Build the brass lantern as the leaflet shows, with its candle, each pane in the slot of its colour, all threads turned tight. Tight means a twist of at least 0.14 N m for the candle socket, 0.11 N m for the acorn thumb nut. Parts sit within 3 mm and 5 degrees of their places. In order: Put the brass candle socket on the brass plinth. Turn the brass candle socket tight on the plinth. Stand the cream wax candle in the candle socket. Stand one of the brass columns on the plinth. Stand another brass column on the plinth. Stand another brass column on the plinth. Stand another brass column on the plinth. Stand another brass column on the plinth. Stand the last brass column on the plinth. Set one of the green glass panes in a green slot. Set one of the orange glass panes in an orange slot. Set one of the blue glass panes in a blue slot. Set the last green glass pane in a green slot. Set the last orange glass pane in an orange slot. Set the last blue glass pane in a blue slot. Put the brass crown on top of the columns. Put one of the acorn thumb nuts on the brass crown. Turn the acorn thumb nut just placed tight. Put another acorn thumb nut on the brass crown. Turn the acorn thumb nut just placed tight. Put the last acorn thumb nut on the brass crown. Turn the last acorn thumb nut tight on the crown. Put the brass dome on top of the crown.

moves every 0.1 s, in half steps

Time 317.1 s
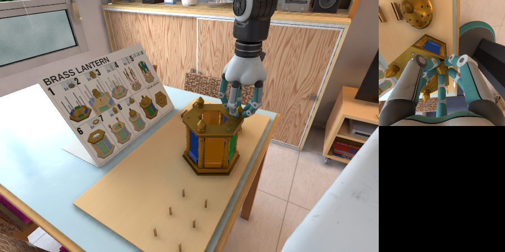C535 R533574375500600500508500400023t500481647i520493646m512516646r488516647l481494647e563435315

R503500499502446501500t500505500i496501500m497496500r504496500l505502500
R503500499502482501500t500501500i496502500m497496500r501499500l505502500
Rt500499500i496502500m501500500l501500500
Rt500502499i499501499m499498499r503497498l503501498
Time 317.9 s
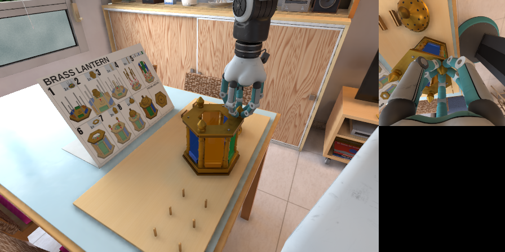C535 R533574375500600500479500402018t500484647i516494646m511514647r490514647l484495647e563435315

R503498499500606500500
R503498499499608502500i486505492r509486491
R501498498499608502500
R501498498500608500500
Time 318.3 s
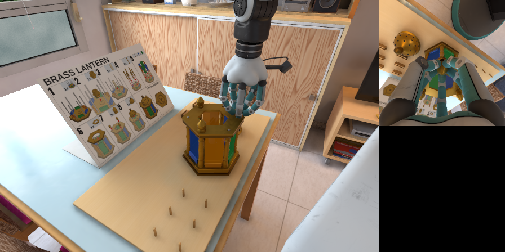C535 R533574375500600500415500447018t500484647i516494646m511514647r490514647l484495647e563435315

R501498498500606500500
R501498498500606500500
R500498500500608500500
R500498500500608500500
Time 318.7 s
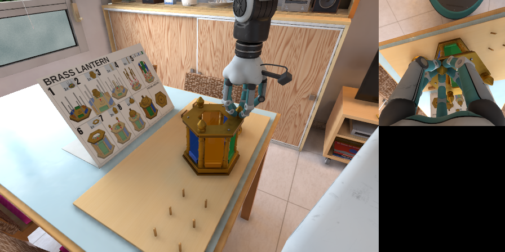C535 R534574375500600500403500524018t500484647i516494646m511514647r490514647l484495647e563435315

R500498500500608500500i487506492m490488491r509486491
R500498500500606500500
R500498500500606500500
R502498501502608501500
